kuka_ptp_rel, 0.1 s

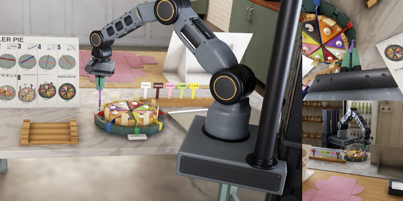R joints 21 45 78 0 56 -116, 571 -196 138, 0 0 -100, 100 9 0, 3. Torso joints 524. Base. Camera 0 1353 721, 21 -91 -36, -96 -26 8

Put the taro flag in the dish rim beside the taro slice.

PTP_REL {A1 0.03, A2 0.27, A3 -0.08, A4 -0.01, A5 -0.19, A6 -0.03}
GRIP(0.2)
